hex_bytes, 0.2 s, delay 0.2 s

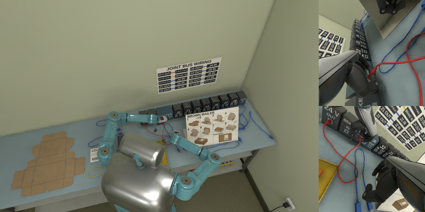R 55 1400 791, -1 100 0, 19 0 98, 17, tips 17 25 106, 17 69 107, 6 43 74. L -49 1414 958, -14 95 27, -90 0 -44, 1, tips 18 -34 106, 18 -57 108, 6 -44 64. Base. Camera 1492, -4 78 63, 100 5 0

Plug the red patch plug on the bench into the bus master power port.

800800800800800800D268008008008008008008008008007A375B82A8577ED8D0FFF800800800800800800800800800800800800
